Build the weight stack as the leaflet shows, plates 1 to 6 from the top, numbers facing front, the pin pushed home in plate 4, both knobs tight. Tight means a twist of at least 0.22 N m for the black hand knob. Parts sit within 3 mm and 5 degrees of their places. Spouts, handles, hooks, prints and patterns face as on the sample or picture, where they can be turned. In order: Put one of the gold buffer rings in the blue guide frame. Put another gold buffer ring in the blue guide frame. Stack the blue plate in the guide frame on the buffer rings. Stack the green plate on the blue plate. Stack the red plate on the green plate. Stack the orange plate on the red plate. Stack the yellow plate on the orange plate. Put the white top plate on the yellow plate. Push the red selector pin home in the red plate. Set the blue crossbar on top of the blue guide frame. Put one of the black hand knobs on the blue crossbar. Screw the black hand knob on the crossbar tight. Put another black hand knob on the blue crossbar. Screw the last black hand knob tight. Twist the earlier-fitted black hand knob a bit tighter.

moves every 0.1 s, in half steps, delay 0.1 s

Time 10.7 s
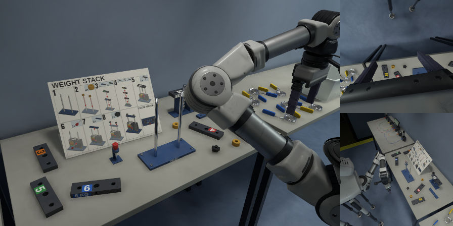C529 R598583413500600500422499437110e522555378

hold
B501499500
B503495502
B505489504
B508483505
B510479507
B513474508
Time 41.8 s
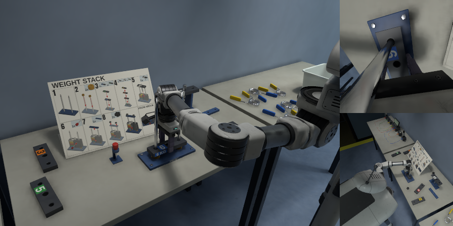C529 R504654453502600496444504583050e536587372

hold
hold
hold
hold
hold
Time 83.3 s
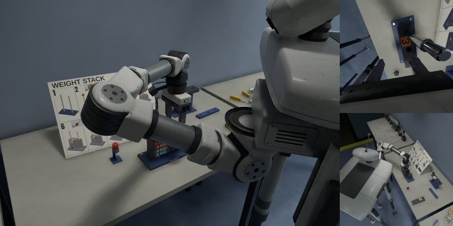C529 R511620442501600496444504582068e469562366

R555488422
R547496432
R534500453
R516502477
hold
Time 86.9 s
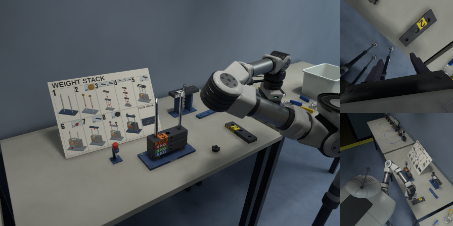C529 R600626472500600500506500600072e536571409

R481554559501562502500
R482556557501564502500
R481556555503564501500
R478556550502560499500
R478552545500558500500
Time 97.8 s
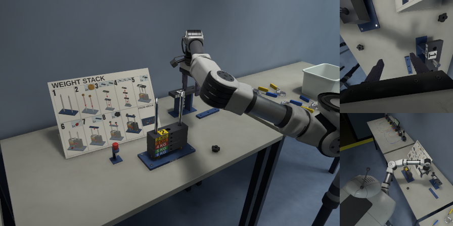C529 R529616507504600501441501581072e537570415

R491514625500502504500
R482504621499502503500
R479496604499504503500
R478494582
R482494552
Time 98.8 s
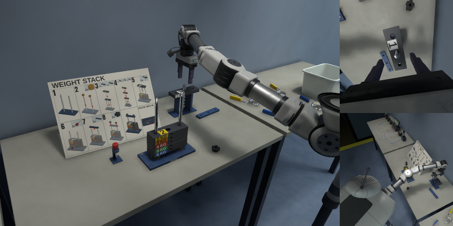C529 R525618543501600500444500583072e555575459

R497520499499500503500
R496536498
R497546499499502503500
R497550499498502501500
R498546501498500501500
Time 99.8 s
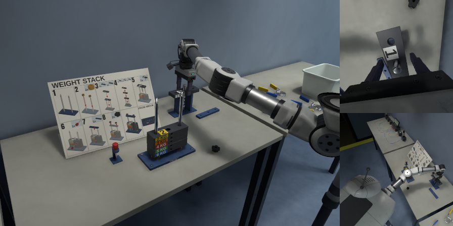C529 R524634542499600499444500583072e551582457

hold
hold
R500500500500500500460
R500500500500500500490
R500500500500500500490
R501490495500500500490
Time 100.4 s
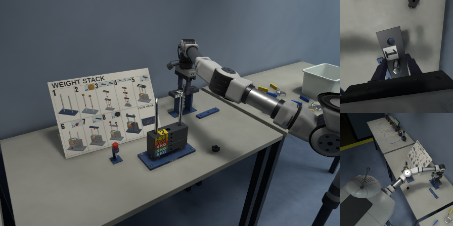C529 R524634542499600499444500583050e551582457

R504474484
R507450461
R511426438
R510412418502500499500
R506412406
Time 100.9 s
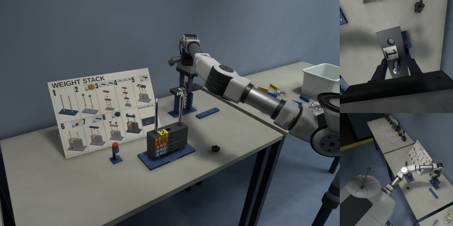C529 R526625533499600499444500583050e546577448

R497416398
R487418397
R476418398
R465420400501500497500e493474416
R458426399
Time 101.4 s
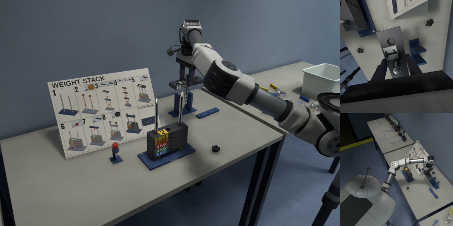C529 R522605507499600499444500583050e540565423

R453432398
R451438395
R453446391502500499500
R456456387
R461466384
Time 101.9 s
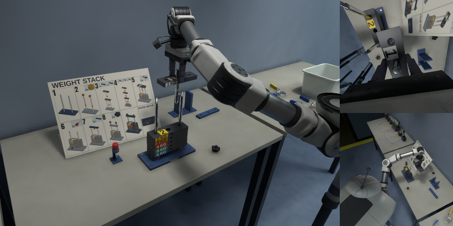C529 R510592479500600500444500583050e540560401

R471478390
R479490404
R488500428499500498500
R493506456
R498504480
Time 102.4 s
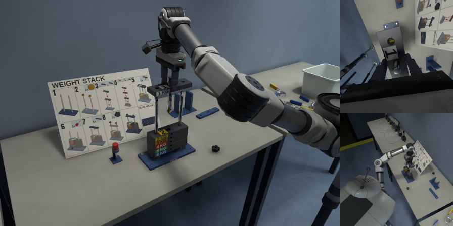C529 R503590455501600500444501583050e543560381

R500498493
hold
R503492501
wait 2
R503492498500498500500
R503496498
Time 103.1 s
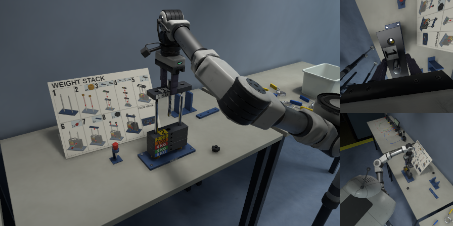C529 R503592453501600500444501583050e544561379

R503504498
R502512499
R502520499
R502526499
R501532497e492524491
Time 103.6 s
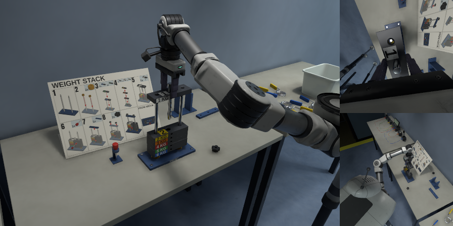C529 R503596453501600499443501582050e543563377

R502532499
R502530499
R502528499
R502526499
R503526498
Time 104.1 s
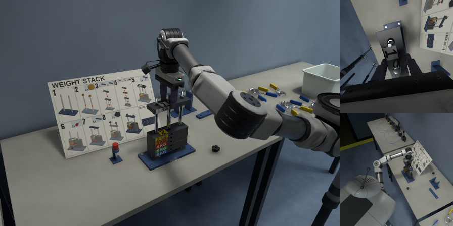C529 R503606453501600500443501582050e542569375

R502528499
R502534499
R502540499
R502542499
R502540499
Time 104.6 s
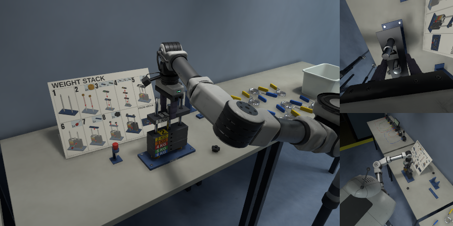C529 R503617453501600500443501582050e541574373

R502538499
R502534499
R502524499
R503514498
R503504498
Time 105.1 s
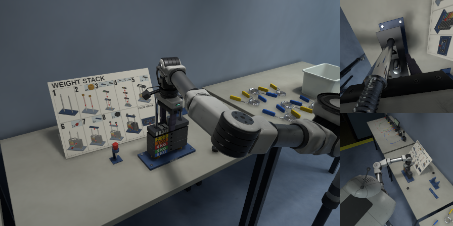C529 R504629453501600500443501582050e540579371

R502498499
hold
hold
R502502499498500501518
hold
hold
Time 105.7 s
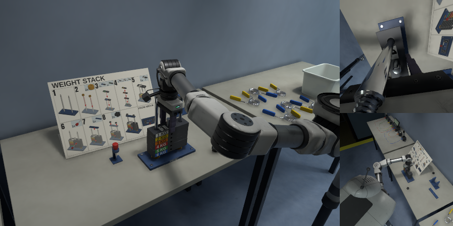C529 R504630453500600500444500583050e540580371

hold
R501502497
hold
R500490500
R501470502
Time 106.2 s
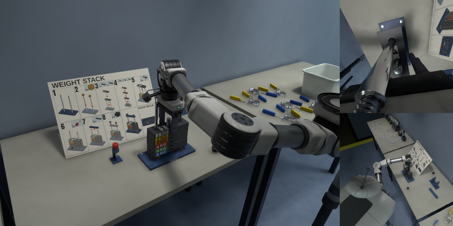C529 R504631453500600499443501582068e540580371

R503452498
R507442489
R517442474
R530448455
R532458440500504500500e531488445
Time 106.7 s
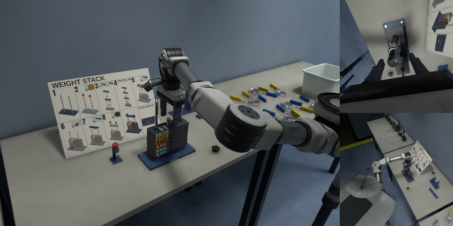C529 R506619450500600499443501582068e542574370

R523468429500510500500e532500440
R499478427502522499478
R469484430500534500500
R443490441500544500500e517488481
R423496454500550500500e502488503
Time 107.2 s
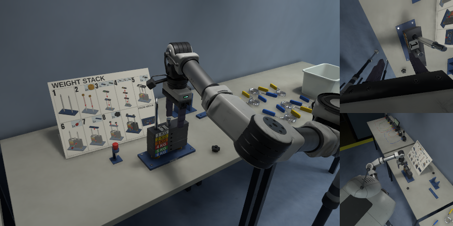C529 R508611433500600500457500590068e549574356

R414502471498554501500
R411512487498558501500
R409524502498562501500
R409534518500564500500
R410546531500564500500
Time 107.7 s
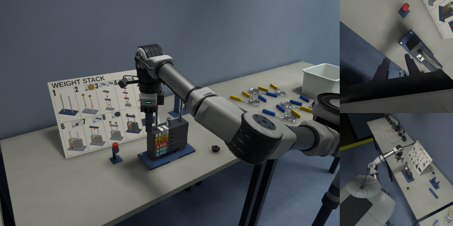C529 R485612426500600500506500600046e545575362

R413556541498566501500
R418564545499566503500
R421568548499564503500
R431566545499556503500
R444560539499548503500
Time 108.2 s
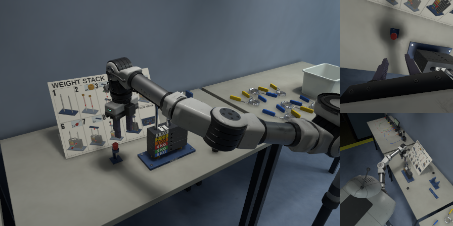C529 R461629437501600500564499576046e534585389

R462542526499532503500
R482520513501516502500
R496504505501504502500
hold
hold
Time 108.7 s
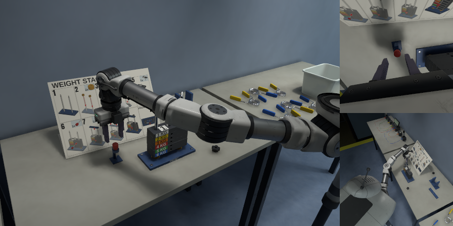C529 R455636441501600500578499562046e532588397

hold
Re503484498
Re504470500
R498498501e508466502
Re507468508
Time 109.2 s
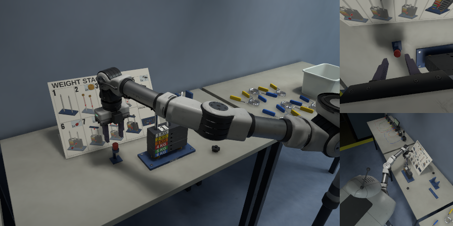C529 R455636441500600500578500563046e533585396

hold
hold
hold
R500514500e502500496
R501530502e501504495
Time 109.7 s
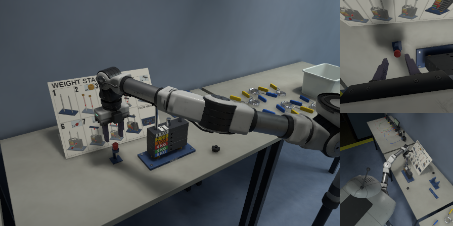C529 R455636441500600500578500563046e534581397

R502538503
R500538504
R499534503
R500526500501500502460
R499512498501500502460
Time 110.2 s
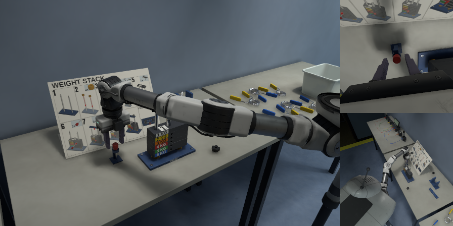C529 R455646442500600500578500563046e533584396

R500504500500500500460
R501500502
R500500500500500500461
hold
R500496500
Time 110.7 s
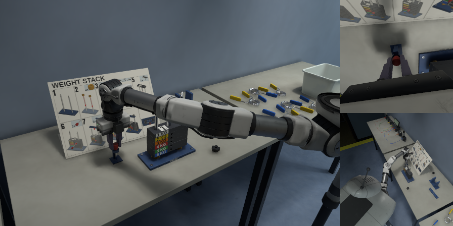C529 R455647442500600500578500563020e533584396

R500480500
R500460500
R500442500
R502432499
R502430496501498502500
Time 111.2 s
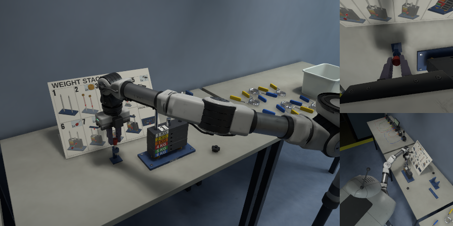C529 R455639442500600500578500563020e534581397

R504434491504496502500
R509446479508490507500
R512460465514484513500
R519478450522478522500
R527494443529474530500
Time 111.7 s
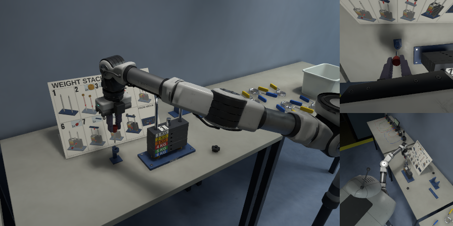C529 R457624438494600506573501568020e537572387

R536508442533478537500
R542520445535484540500
R551530452538490545500
R559538462540498549500
R570546473541506550500
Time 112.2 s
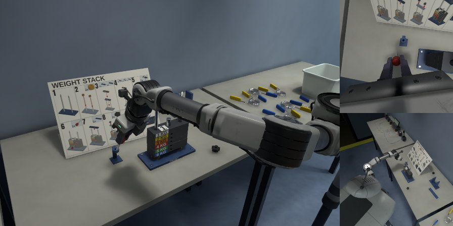C529 R466626423458586529559501581020e558569346

R581550483541512550500e611596392
R591550498541518548500e612648405
R596548507541522543500
R593540513536522539500
R586532517531520533500
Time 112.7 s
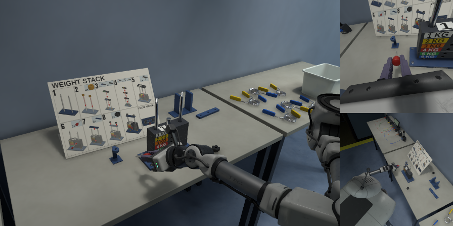C529 R491639420433539564569499573020e594608318

R576524519524516525500
R567518517520514519500
R567512519517514513500
R569508523516514512500
R563506528514514513500
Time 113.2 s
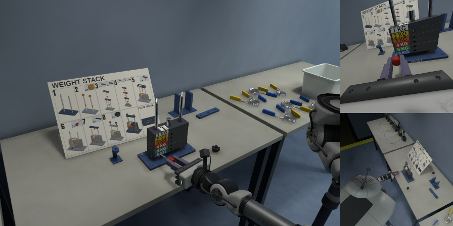C529 R508643425437512577577500563020e608619316

R552504530513512511500
R530502529
R511500524504504502500
R501500513
hold
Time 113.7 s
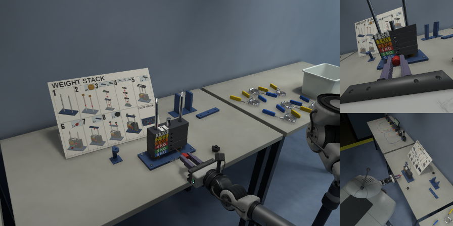C529 R519643432443500582582500557020e611624317

hold
hold
R495496507
R489492518501498497500
R485490522
R483492523
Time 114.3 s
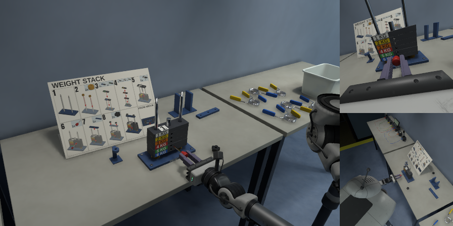C529 R518642435443500582582499557020e609629319

R486494520
R492498514
R495500507
hold
hold
